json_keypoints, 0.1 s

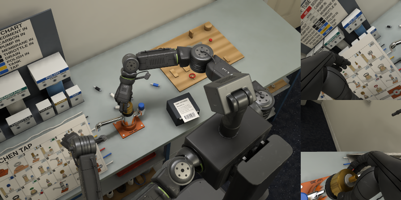R 493 110 171, 0 0 -100, -51 86 0, 43, tips 13 11 105, 20 67 105, 5 67 105, -8 34 53, -17 33 48. L 394 410 301, 0 0 -100, -100 0 0, 81, tips 13 10 103, 18 -89 104, 3 -90 105, -11 -90 102, -24 -88 86. Base. Camera -263 628 1597, 42 -36 -83, -65 -76 1
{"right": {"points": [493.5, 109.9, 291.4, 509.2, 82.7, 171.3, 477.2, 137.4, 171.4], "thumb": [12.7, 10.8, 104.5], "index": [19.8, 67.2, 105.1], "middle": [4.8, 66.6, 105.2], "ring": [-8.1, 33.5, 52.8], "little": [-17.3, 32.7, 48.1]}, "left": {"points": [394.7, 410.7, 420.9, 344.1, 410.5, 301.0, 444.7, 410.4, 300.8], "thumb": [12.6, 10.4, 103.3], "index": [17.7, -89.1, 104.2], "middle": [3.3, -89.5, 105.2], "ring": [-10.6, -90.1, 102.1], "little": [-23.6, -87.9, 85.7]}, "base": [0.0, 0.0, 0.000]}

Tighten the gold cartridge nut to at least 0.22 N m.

{"right": {"points": [493.1, 110.4, 291.6, 503.4, 88.2, 171.7, 482.9, 132.5, 171.6], "thumb": [13.9, 29.4, 101.6], "index": [18.9, 57.7, 104.1], "middle": [4.9, 57.4, 103.0], "ring": [-8.1, 33.5, 50.8], "little": [-17.1, 32.7, 46.7]}, "left": {"points": [394.5, 410.7, 421.0, 344.0, 410.4, 301.1, 444.6, 410.3, 300.9]}, "base": [0.0, 0.1, 0.000]}
